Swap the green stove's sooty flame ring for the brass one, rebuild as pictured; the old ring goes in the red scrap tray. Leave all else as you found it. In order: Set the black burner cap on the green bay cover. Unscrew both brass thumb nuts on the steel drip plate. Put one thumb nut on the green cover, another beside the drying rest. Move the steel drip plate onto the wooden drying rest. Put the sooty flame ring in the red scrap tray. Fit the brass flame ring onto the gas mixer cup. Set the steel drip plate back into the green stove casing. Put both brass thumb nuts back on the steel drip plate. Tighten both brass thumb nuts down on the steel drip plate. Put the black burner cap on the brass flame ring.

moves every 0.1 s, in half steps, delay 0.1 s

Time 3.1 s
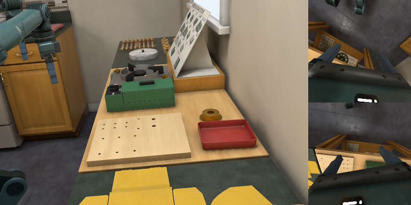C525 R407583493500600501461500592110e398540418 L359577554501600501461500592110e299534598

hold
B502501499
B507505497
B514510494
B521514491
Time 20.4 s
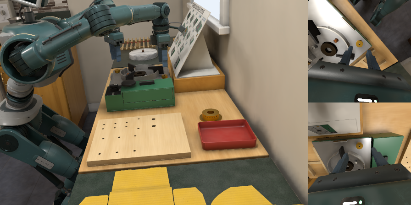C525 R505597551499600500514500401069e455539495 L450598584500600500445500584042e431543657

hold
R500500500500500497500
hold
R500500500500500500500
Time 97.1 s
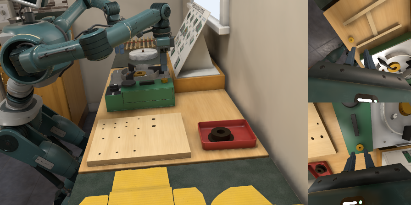C525 R504594525500600500492500600025e453552471 L447599616503600501586498449025e402536678

L473572513497468506500
L492570503500488503500
L499552501
L500530500
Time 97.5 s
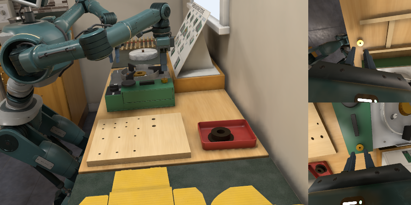C525 R504594525500600500492500600025e453552471 L442613619500600500595500469025e402542681

hold
L500502500
hold
hold
hold
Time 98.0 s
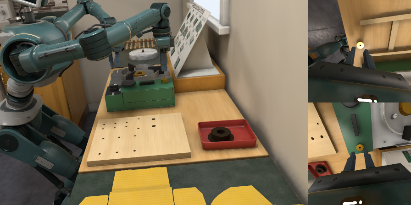C525 R504594525500600500492500600025e453552471 L442615619500600500595500469025e403542681

R500514500500492500516 L501514499500498500516
R501530501500484500500 L501530499
R501548501501482501500 L503546500500498500500e516530501
R500554500500486500500 L503554500500498500500e517534502
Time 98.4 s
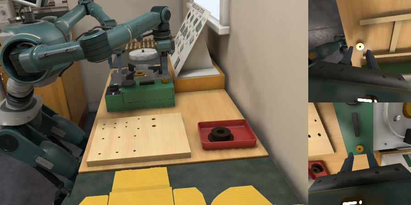C525 R504600526500600500483500599041e454555471 L442621619500600500595500470041e405545681

R500548500 L501548499
R500534500 L500532500
R500518500 L500516500
L500506500
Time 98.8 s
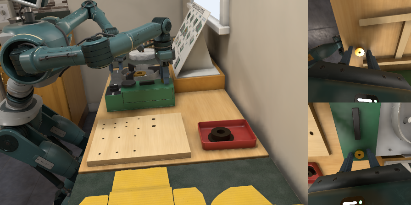C525 R504607526500600500481500598041e454558470 L443629619500600500596500471041e407549681

hold
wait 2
R500500500500500500460 L500500500500500500460
hold
hold
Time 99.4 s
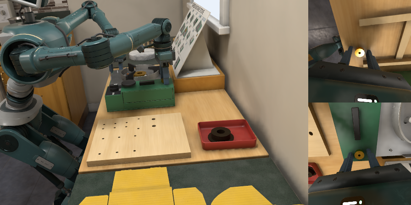C525 R504607526500600500481500598038e454558470 L443629619500600500596500471041e407549681

hold
hold
hold
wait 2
R500492500 L500486500
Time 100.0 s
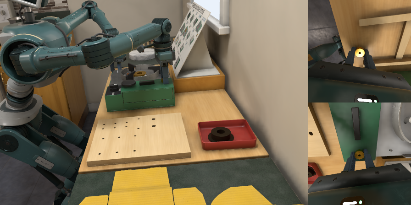C525 R504607526500600500481500598026e454558470 L443629619500600500596500471026e407549681

R500484500 L500466500
R502472507500498500500 L500440500
R502466516500496500500 L501420499
R505470535500492500500 L502406486
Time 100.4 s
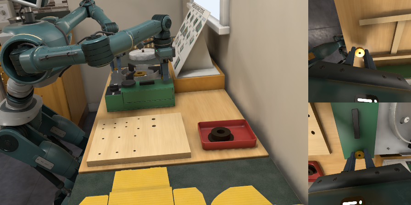C525 R505603527500600500480500598026e454557471 L443620619500600500596500471026e405547681

R507482556500488500500 L506408467e506450479
R509492569500484500500 L512438432500504500500e543444452
R509498575500482500500 L517474400500506500500e574452430
R512504572500484500500 L519494386500506500500e587462414
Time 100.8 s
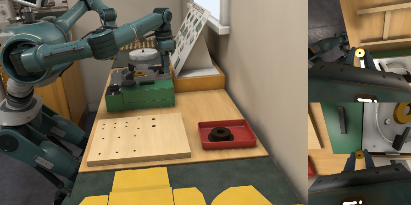C525 R506600541500600499469500595026e458555484 L445603605500600501595500468026e412535671

R510508565501486499500 L519498386500506500500e579468407
R507518545501490499500 L515498396497506500500
R504526525 L514500412497504500500
R500526511500498500500 L511512445499502499500
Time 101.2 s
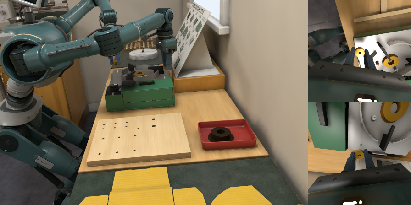C525 R508603551500600500462500592026e460556494 L448603583500600500593500465026e426530653

R500518503 L505520474
R500508500 L501514493
hold
L500502500
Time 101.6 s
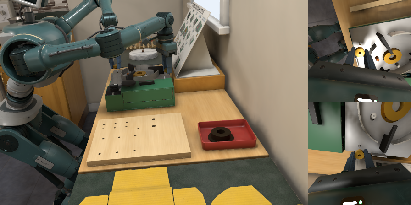C525 R508606552500600500461500592026e460557494 L448606580500600500593500464026e429530650

hold
hold
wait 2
R490510499 L502508510
R483518498 L503518517
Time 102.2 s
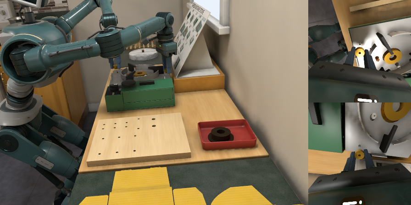C525 R508606552500600500461500592026e460558493 L448606580500600500593500464026e429531650

R486520498 L502518516
R490514499 L502512510
R491508497 L503508508
R493502499 L502504507
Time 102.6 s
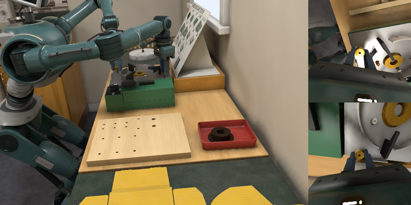C525 R505610551500600500461500592026e460559491 L449609583500600500593500464026e429533652

R497502500 L500504503
R499506501 L500508500
R500510500 L500512500
R500512500 L500514500
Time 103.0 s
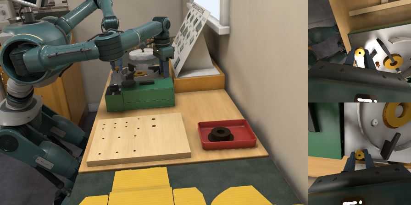C525 R505610551501600500461501592026e460560490 L449610583500600499593499464026e429533653

hold
hold
R500502500500546500500e499492499 L500500500500548500500
R500502500500592500500 L500502500500594500500
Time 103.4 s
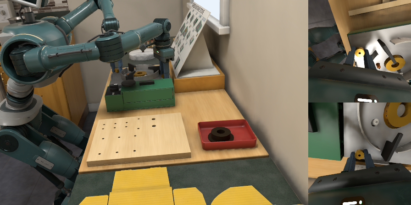C525 R505612551500600500461500592026e460560490 L449611583500600500593500464026e429533652

R500502500500612500500 L500502500499612501500
R500502500500612500500 L501502501499612501500
R499502501500612500500 L501502501499614501500e504518507
R499502501500614500500 L500502500500614500500
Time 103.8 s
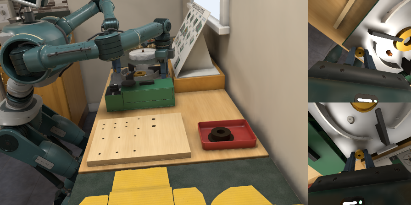C525 R505612551500600500544500590026e460559490 L449611583500600500534500406026e431539654

R499502501500614500500 L500502500500614500500
R499502501499612499500 L500502500499614501500
R500502503499612499500 L500502500499614501500
R500502503500614500500 L500502500499614501500e503516506
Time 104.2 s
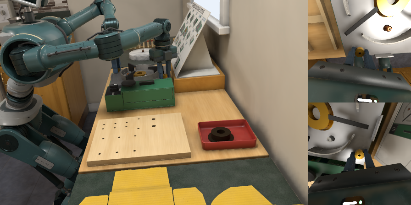C525 R505612551500600500596500528026e460558490 L449611583500600500452500412026e432544656

R500502503500614500500e500488506 L500502500499614501500
R500502503500612500500 L500502500499614501500
R501502501500612500500 L500502500499612501500
R501502501500614500500 L500502500500614503500
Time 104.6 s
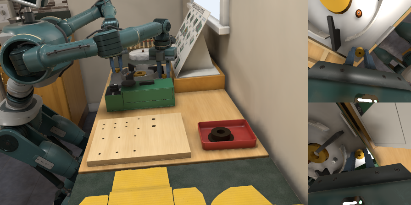C525 R504612551500600500585500448026e459556490 L449611583501600500403501477026e433547657

R501502501500614500500 L500502500500614503500e504514501
R503502503500614500500 L500502500500614503500
R503502503497612500500 L500502500500614503500
R501502501497612500500 L500502500500614503500
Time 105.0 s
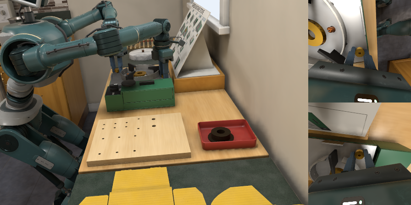C525 R504612551500600500518500402026e459555490 L449611583501600500418501557026e434551657

R503502500499614499500 L499502499500614503500e503512500
R503502500499614499500 L499502499500612503500
R503502500499614499500 L499502499500612503500
R503502500497614500500 L499502499500614503500e504512498
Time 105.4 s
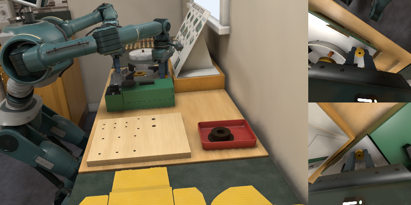C525 R504612551500600501448500415026e459554490 L449612583501600500477501597026e434553657

R503502500497612500500 L499502499500614503500
R501502499497612500500 L499502501501614501500
R501504499497614500500e496486504 L499502501501614501500
R501504499499606501500 L499502501501606501500
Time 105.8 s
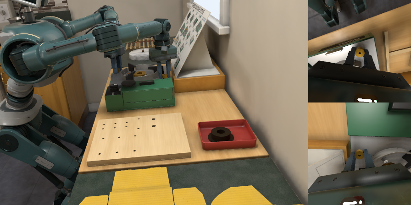C525 R505612551500600500400500492026e459551491 L449612583501600500566500576026e435557657

R501504499499566501500 L499502501501568501500e501502499
R499504499499526501500
L499502501501504501500
hold
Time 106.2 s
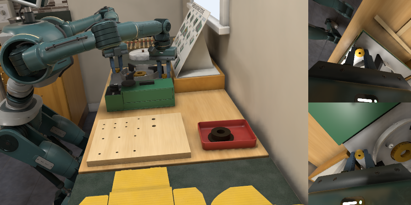C525 R505612551500600501405500533026e458550492 L449612583501600500590500543026e435557657

R499504499499498501510 L499502501501500501510
hold
hold
hold
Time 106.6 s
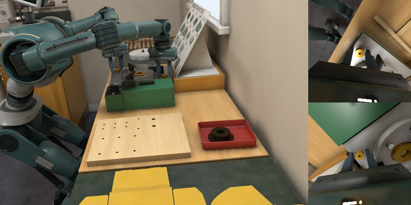C525 R505612551500600500405500532036e458550492 L449612583500600500590500543036e435557657

R500498500500492500500 L501500499500490500500
R500500500500450500500 L501500501500450500500
R500500500500406500500 L501500501500408500500
R500500500500384500500 L500500500501386499500e499488499
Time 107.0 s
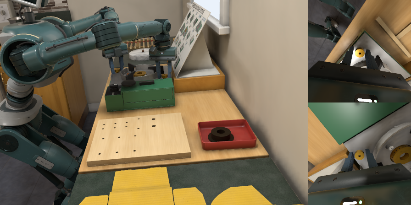C525 R505612551500600500400500508036e459551492 L449612583500600500577500564036e435557657

R500498500503380500500 L500500500501382499500
R500500500501380501500 L500500500501382499500e497484500
R501500499500382500500 L501500501500380500500
R500500500500380500500 L500500500500380500500
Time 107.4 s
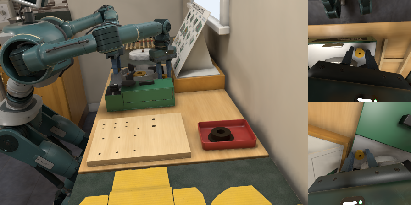C525 R505612551500600500423500436036e459553491 L449612583500600500512500599036e434554657

R499500499503380500500 L499500501500382500500e496482499
R500500500501380501500 L499500501501382499500
R501500499500380500500 L499500501501382499500
R500500500500380500500 L500500500500382500500
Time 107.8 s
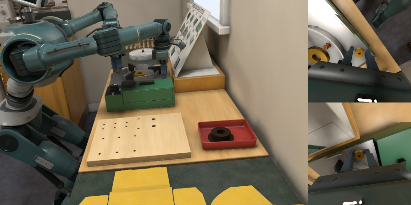C525 R504612551499600500512500401036e459556491 L449612583500600500423500564036e434550657

R500500500500380500500 L500500500500380500500
R501500501503380500500 L500500500501380499500e496478496
R501502499501380501500e500500500 L499500499501382499500
R501500499500380500500 L499500499500382500500
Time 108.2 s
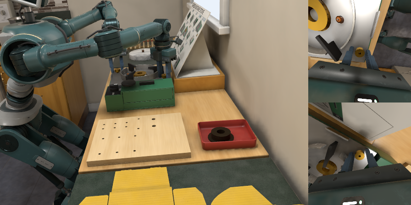C525 R505612551500600500585500447036e460557490 L449612584500600500402500482036e433546656

R501498501500380500500 L500500500500382500500
R500500500500380500500 L500500500500380500500
R500500500501380501500 L499500499500380500500e496478493
R500500500501380501500 L500500500503382500500
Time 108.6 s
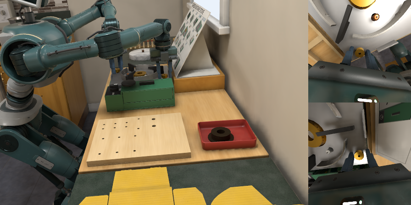C525 R505612551500600500598500521036e460558490 L449612583500600500442500418036e432544656

R501500501500380500500 L501498499503382500500
R501502501500380500500 L500500500500382500500
R499500501501380501500 L500500500500382500500e493476493
R499500501501380501500 L500500500501382499500
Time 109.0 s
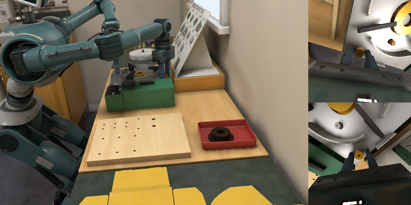C525 R505612551500600500535500594036e460559490 L449612583500600500536500407036e431538654

R500500500500380500500 L501500499501380499500
R500500500500382500500 L500500500500380500500
R499500501500388500500 L500500500500390500500e493474487
R500500500500430500500 L500500500501430501500
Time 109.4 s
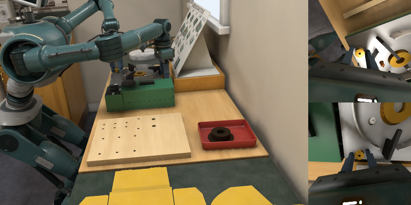C525 R505612551500600500450500587036e460560490 L449612583500600500595500468036e429533652

R500500500500474500500
L500500500500496500500
L500500500
hold
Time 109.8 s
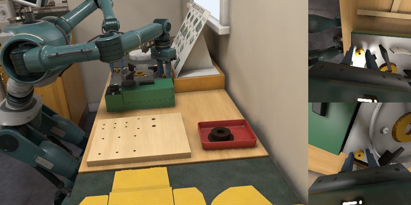C525 R505612551500600500433500574036e460560490 L449612583500600500599500489036e429532651

hold
hold
R500500500500500500464 L500500500500500500464
hold
hold
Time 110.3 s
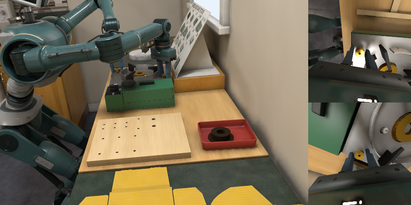C525 R505612551500600500433500574026e460560490 L449612583500600500599500488026e429532651

hold
hold
hold
R500500500500526500500 L500500500500528500500
R500500500500574500500 L500500500500574500500
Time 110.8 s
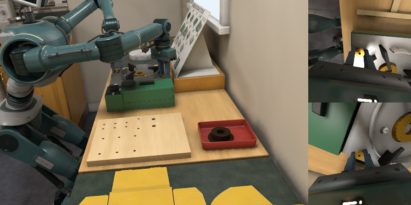C525 R505612551500600500435500576024e460560490 L449612583500600500599500486025e429533652

R500500500500608500500 L500500500499606501500
R500500500500618500500e497488497 L500500500499616501500
R500500500500620500500 L500500500497618500500
R500500500499620499500 L500500500499618499500e504520507
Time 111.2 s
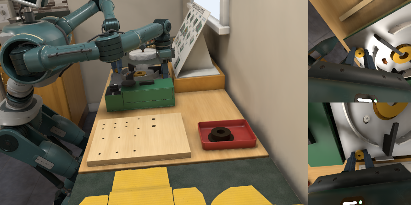C525 R505612551500600500506500600024e460559490 L449612583500600500562500421025e431539654

R500500500499620499500 L499500501500618500500
R499500501500620500500 L499500501500620500500
R499500501500620500500 L499500501499620501500e504518504
R500500503499620499500 L499500501499618501500
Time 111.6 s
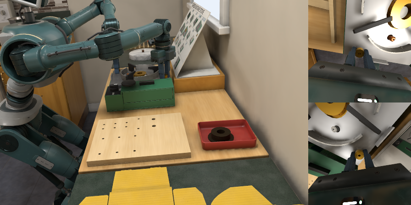C525 R505612551500600500575500567024e460558490 L449612583500600500490500401024e432542655

R500500503499620499500 L499500501499618501500
R500502503500620500500 L499500501499618501500
R500502503500620500500 L499500501499618501500e503516503
R501502501500620500500 L499500501499620501500
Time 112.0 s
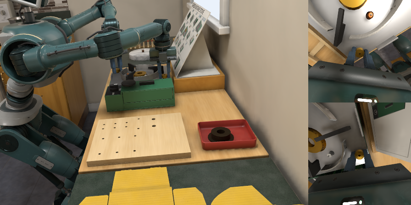C525 R504612551500600500599500484024e460557490 L449612583501600500417501444024e433546656

R501502501500620500500 L499500501499620501500
R503502503499620499500 L499500501500618503500e503516503
R503502503499620499500 L499500501500618503500
R503502503500620500500 L500500500499618504500
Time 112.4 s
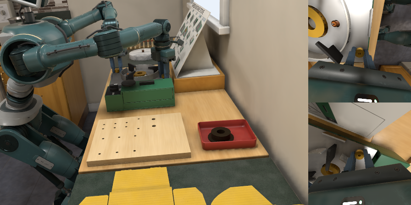C525 R504612551500600500541500409024e459556490 L449612583501600500408501539024e433550657

R501502501499620499500e499486504 L500500500500618503500e504512498
R501502501499620499500 L500500500500618503500
R503502500500620500500 L500502500500620503500
R503502500499620501500 L500502500500620503500e503512500
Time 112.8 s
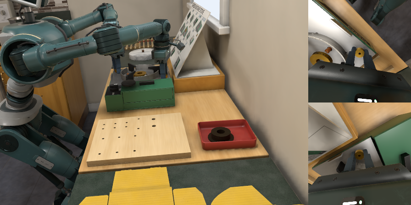C525 R504612551500600500455500411024e459554490 L449612583501600500471500596024e434554657

R503502500497620500500 L500502500500618503500
R503502500497620500500 L500502500499618501500
R501502499497620500500 L500502500499620501500e501510501
R501502499499620501500 L500502500499620501500
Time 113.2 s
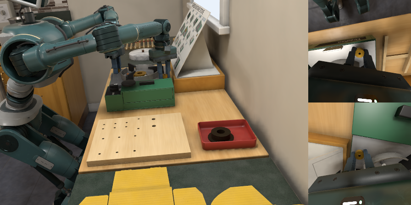C525 R504612551500600500402500479024e459552491 L449612583500600500555500584024e435556657

R501502499499594501500 L500502500499592501500
R500502500499548501500 L500502500500546500500
hold
hold
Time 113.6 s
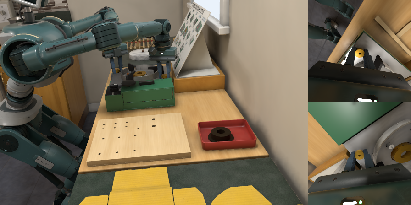C525 R505612551500600501405500532024e459551491 L449612583501600500590499544024e435557657

R499502499499500501511 L500502500500498500511
hold
hold
hold
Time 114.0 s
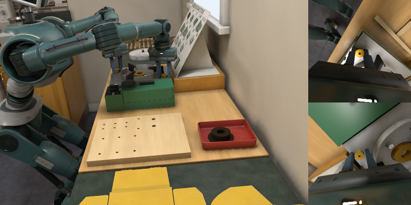C525 R505612551500600500405500532035e459551492 L449612583501600500590499544024e435557657

hold
hold
R500500500500490500500 L501498499500492500500
R500500500500450500500 L500498500500452500500
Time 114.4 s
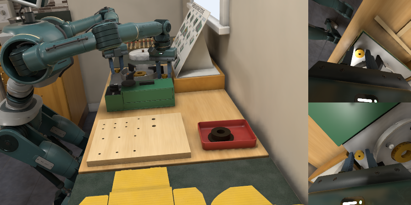C525 R505612551500600500405500532035e459551492 L449612583500600500589500545035e435557657

R500500500500406500500 L500500500500408500500
R500500500501386499500 L500500500500386500500e497484500
R500500500503382500500 L501500501500382500500
R500500500501380501500 L501500501500380500500
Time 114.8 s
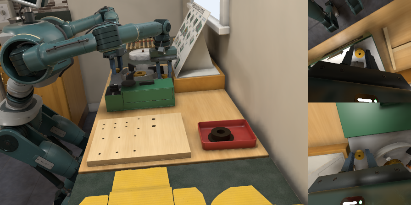C525 R504612551500600500406500465035e459553491 L449612583500600500543500590035e434555657

R500500500500380500500 L500500500500380500500
R500500500500380500500 L499500501501382501500e498486496
R500500497500380500500 L499500501503382500500
R500500500500380500500e500500500 L500500500501382499500
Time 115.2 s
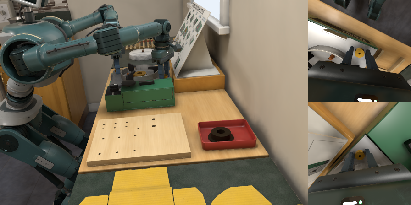C525 R504612551500600500468500405035e459555491 L449612583500600500458500591035e434552657

R500500500500380500500 L499500499500382500500
R500498500501380501500 L499500501500382500500e496482499
R501500499501380501500 L499500501501380499500
R501500499503380500500 L500500500501380499500
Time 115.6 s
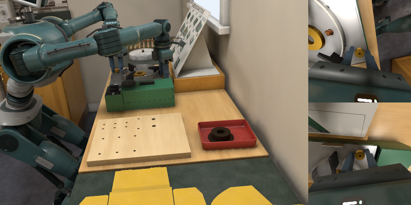C525 R504612551500600500553500415035e459556490 L449612584500600500403500525035e433549657

R501500501503380500500 L500500500500382500500
R501500501500380500500 L500500500500382500500e494480497
R501500501500380500500 L499500499501382499500
R500500500500380500500 L499500499501382499500
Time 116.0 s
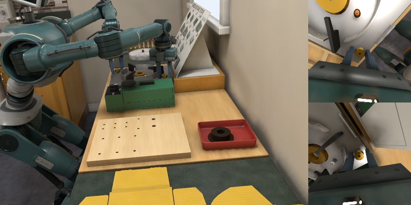C525 R505612551500600500599500488035e460558490 L449612583500600500419500441035e432545656

R501500499500380500500 L500500500500382500500
R500500500500380500500 L500500500501380501500e496478493
R499500501501380501500 L501498499500380500500
R500500500501380501500 L501498499501382499500
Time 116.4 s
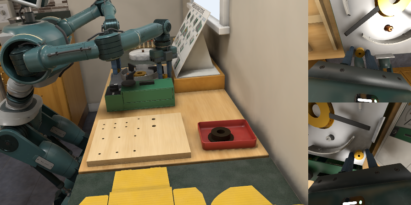C525 R505612551500600500572500569035e460559490 L449612583500600500494500400035e431541655

R501500501500380500500 L500500500501382499500
R501500501500380500500e500498500 L500500500501382501500e494474492
R499500501500380500500 L500500500500382500500
R500500500500380500500 L501500499501382499500
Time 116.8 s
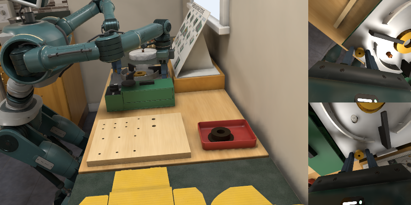C525 R505612551500600500503500600035e460560490 L449612583500600500564500423035e431538654

R500500500500388500500 L501500499500390500500
R500500500500430500500 L500500500500430500500
R499500501500474500500 L500500500500474500500
hold
